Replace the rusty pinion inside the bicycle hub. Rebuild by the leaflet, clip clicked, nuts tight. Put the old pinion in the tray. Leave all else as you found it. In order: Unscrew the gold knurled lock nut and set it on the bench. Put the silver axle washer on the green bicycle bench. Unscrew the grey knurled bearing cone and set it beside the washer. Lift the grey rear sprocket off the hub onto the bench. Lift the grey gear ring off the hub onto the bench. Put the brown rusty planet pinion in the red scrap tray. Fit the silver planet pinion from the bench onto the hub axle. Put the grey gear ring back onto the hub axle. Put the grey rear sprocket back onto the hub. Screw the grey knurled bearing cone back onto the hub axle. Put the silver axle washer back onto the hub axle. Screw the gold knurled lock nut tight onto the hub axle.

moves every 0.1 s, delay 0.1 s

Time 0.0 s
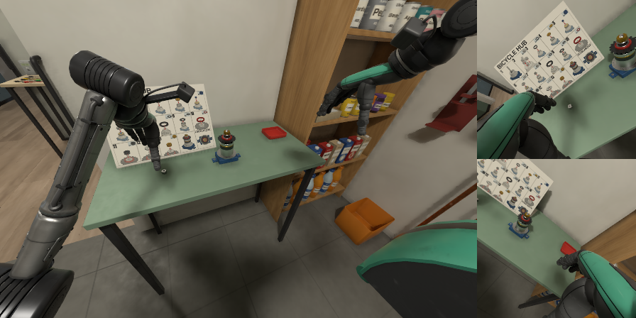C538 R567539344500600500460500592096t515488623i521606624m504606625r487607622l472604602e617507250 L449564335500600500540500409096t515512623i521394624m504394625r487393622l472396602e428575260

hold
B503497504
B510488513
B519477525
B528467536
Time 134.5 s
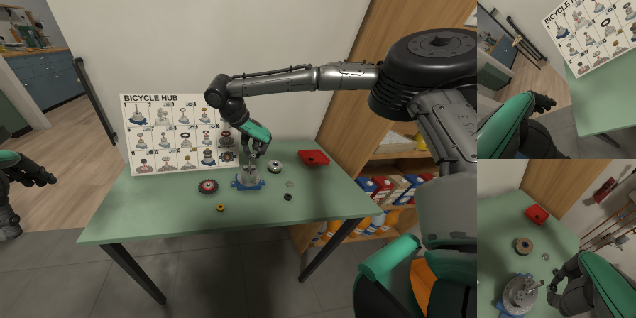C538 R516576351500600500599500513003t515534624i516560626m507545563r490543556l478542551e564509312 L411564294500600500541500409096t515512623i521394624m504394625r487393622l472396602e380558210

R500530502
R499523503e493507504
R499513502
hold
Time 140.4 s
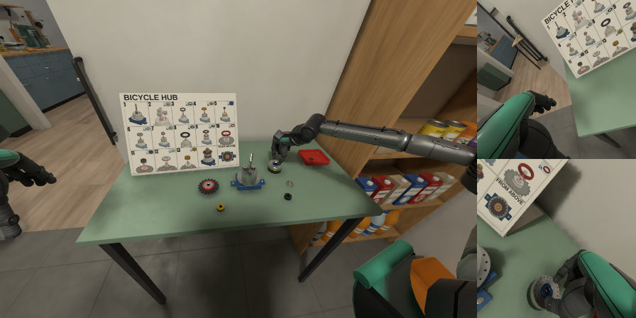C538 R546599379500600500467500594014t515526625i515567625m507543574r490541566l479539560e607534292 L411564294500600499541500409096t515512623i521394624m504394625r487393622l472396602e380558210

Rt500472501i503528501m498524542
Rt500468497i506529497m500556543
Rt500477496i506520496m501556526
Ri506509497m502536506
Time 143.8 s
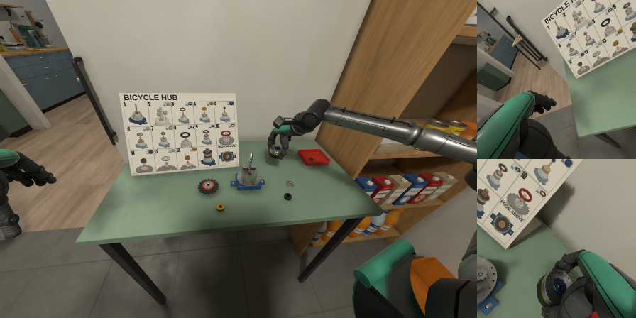C538 R541585376499600500467500595053t515513624i524580626m506581625r490541557l478541552e608533291 L411564294500600499541500409096t515512623i521394624m504394625r487393622l472396602e379558210

R467461476r500502499
R463469472
R460480470
R461492470e486487512
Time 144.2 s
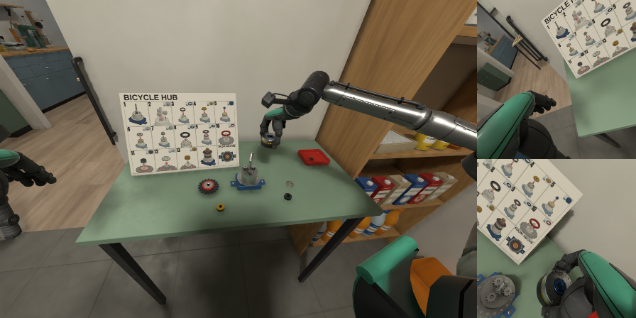C538 R529569367499600500467499594053t515513624i524580626m506581625r490543556l478541551e606529293 L411564294500600499541499409096t515512623i521394624m504394625r487393622l472396602e379558210

R469503476e490490509
R480509484
R491508492
hold
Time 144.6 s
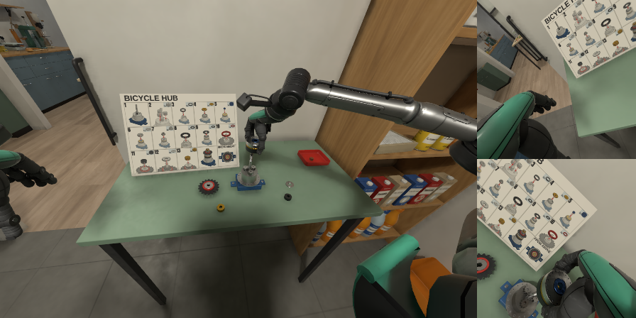C538 R516571357500600500467500594053t515513624i524580626m506581625r490543556l478541551e602526297 L411565294500600499541499409096t515512623i521394624m504394625r487393622l472396602e380559210

R500499500
hold
hold
R500502499500500499500
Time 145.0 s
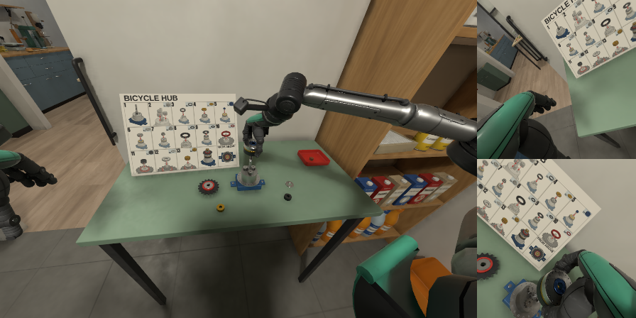C538 R515571357499600500467500594053t515513624i524580626m506581625r490543556l478541551e601526297 L411565294500600499541500409096t515512623i521394624m504394625r487393622l472396602e380559210

R499507499
R499510499
R499509499
R499507500
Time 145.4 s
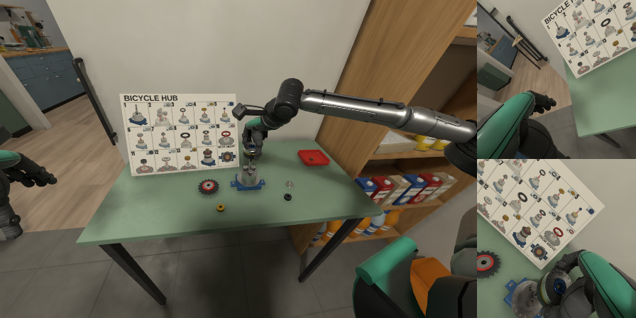C538 R515574356500600500467500594053t515513624i524580626m506581625r490543556l478541551e601527298 L411565294500600499541500409096t515512623i521394624m504394625r487393622l472396602e380559210

R500506500
R500506500
R500505499
R500503499
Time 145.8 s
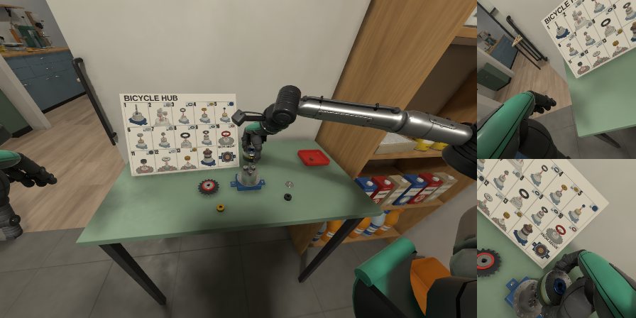C538 R515578357500600500467500594053t515513624i524580626m506581625r490543556l478541551e601527298 L411565294500600499541500409096t515512623i521394624m504394625r487393622l472396602e380559210

hold
hold
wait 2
R500506500
R500515500
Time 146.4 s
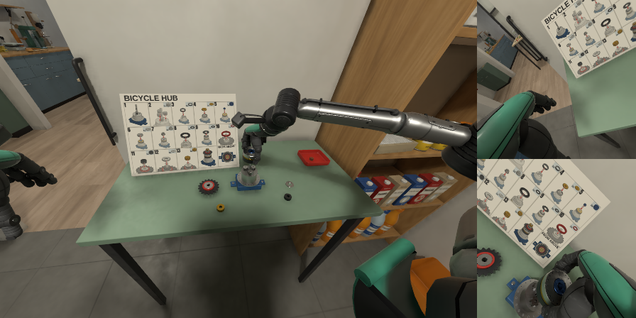C538 R515579357500600500467500594053t515513624i524580626m506581625r490543556l478541551e601528298 L411565294500600499541500409096t515512623i521394624m504394625r487393622l472396602e380559210

R500522499
R500522500
R500520500
R500517499
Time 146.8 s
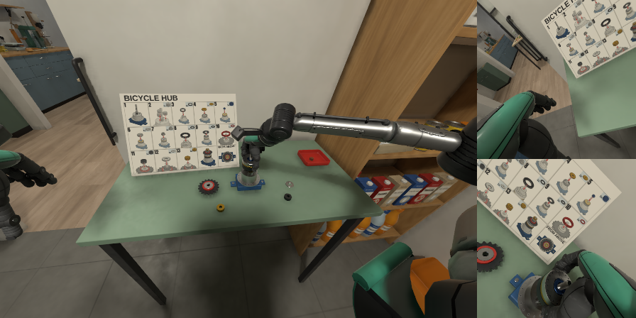C538 R515588357500600500467501594053t515513624i524580626m506581625r490543556l478541551e601530298 L411565294500600499541500409096t515512623i521394624m504394625r487393622l472396602e379559210

R500512499
R500508499
R500503500
hold
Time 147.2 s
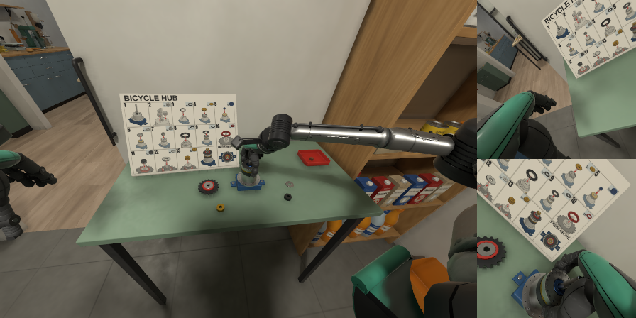C538 R515593356500600500467500594053t515513624i524580626m506581625r490543556l478541551e601531299 L411565294500600499541500409096t515512623i521394624m504394625r487393622l472396602e380559210

hold
R500500500501499500500t501512499i499494500m500494499
Rt500499500i500499500m500499500
R500500499501499501500i500501500m500501500
R500499499t500499500i500502500m500502500
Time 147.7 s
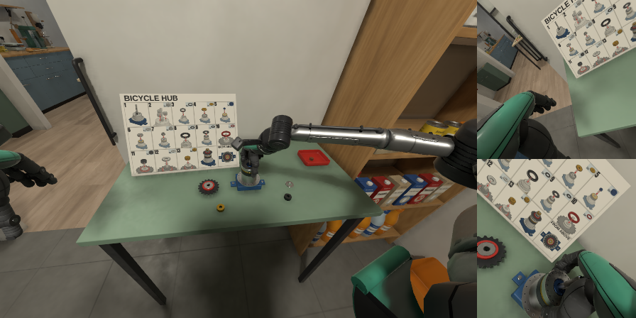C538 R515593357500600501466499594054t515512624i524581626m506581625r490543556l478541551e601532299 L411565294500600500541500409096t515512623i521394624m504394625r487393622l472396602e380559210

R501496499t500499500i500502500m500502500
R500492499500499500500t500498500i500503500m500503500e500494500
R500486500500492500500t500492500i500507500m500508500r500498504l500500502
R500479500500484500500t500488500i500512500m500512500r500499504l500499503
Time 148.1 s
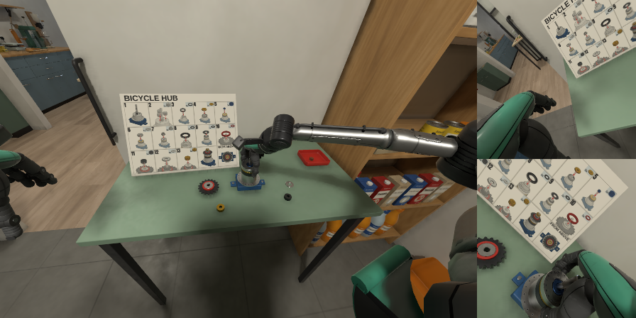C538 R515592357499600501466499594059t515510624i524584626m506584626r490543556l478541551e601531298 L411565294500600499541500409096t515512623i521394624m504394625r487393622l472396602e379559210

R501471500500480500500t500489500i500510500r500498507l501497504
R500465500500480500500l501498505
R500463500500480500500t500498500r500500503l500500503
R497464499499480500500r500500502l500500503
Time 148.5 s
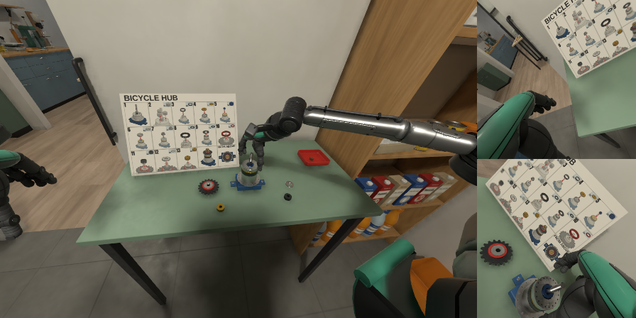C538 R515581357499600501444498583083t515497625i524595626m506596626r490541563l479539556e604530295 L411564294500600500541500409096t515512623i521394624m504394625r487393622l472396602e379559210

R485470496500483500500r500500502
R469479493500486500500
R456493490500488500500r500500501e475484520
R450506489499489500500l500500501e470484522
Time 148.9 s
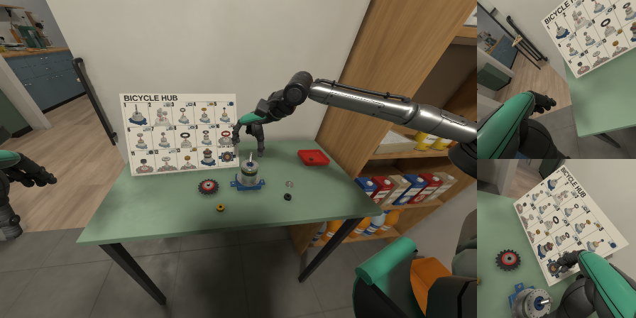C538 R509569355499600501425498567084t515497625i524596626m506596626r490541565l478539559e601527298 L411564294500600500541500409096t515512623i521394624m504394625r487393622l472396602e379559210

R451519489500489500500
R455529490500489500500
R462538491500489500500
R470544493500489501500
